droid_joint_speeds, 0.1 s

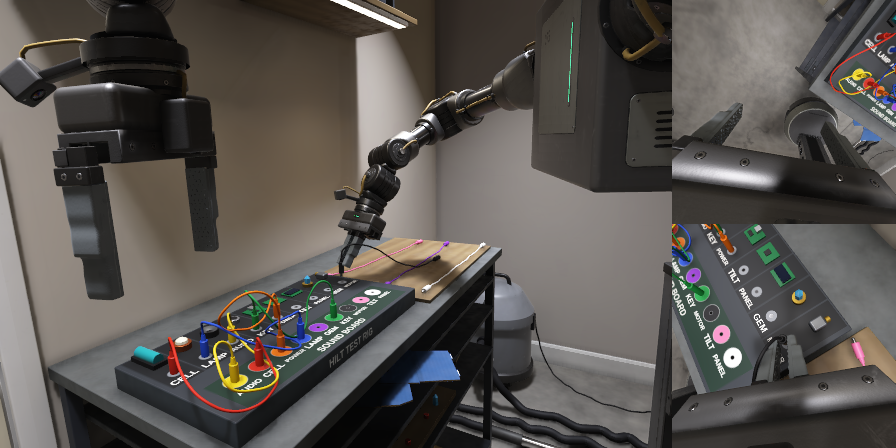R joints 74 59 -103 111 -31 -14 79, 514 -265 87, 36 44 -82, 78 -63 0, 11. L joints -48 134 40 108 -65 21 145, 490 401 284, 0 0 -100, 0 -100 0, 110. Torso joints 754. Base. Camera 276 676 364, 26 -95 -19, -97 -25 -5

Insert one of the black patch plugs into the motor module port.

[-0.09, -0.03, -0.01, -0.11, 0.09, 0.03, -0.10, 1.00, 0.00, 0.00, 0.00, 0.00, 0.00, 0.00, 0.00, 0.00, -0.001, 0.000, 0.000, 0.00]
